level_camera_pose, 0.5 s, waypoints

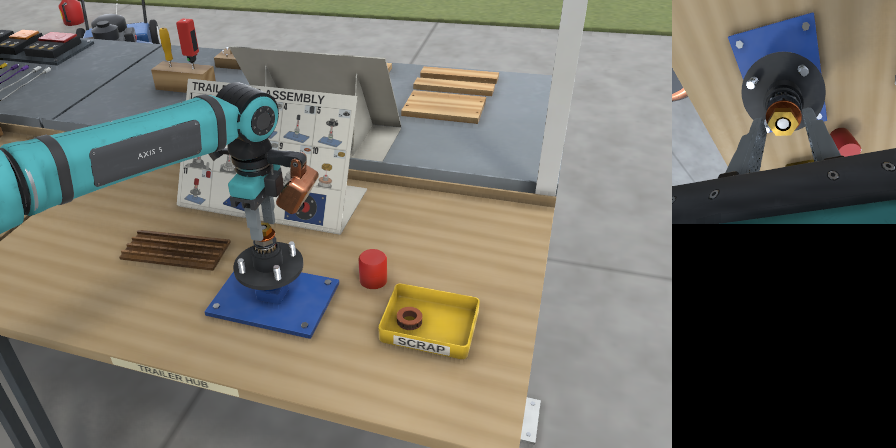R -173 682 946, 0 100 0, 34 0 94, 42. Base. Camera 863, -3 59 81, 100 6 0
R457671486500600500534500594042 B500500500

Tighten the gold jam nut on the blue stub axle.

R457670486500600500421500562042
